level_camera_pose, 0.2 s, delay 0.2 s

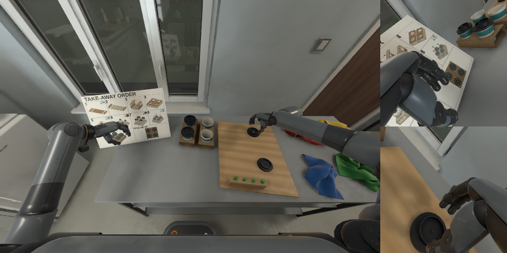R 408 592 517, 0 100 -1, -28 1 96, 61, tips 17 8 124, 27 85 125, 6 85 125, -13 41 67. L -341 521 380, 21 97 13, -60 23 -77, 44, tips 17 -17 124, 26 -77 124, 6 -77 124, -15 -77 121. Base. Head 0 49. Camera 655, 0 75 66, 100 0 0
R602648379500600499472501596061t500500500i500500500m500500500r500500500 L415630345521597513440523423044t500500500i500500500m500500500r500500500 B500500500 E500500

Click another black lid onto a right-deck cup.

R603650379500600500472501596061i500501500 Li500501500m500501500
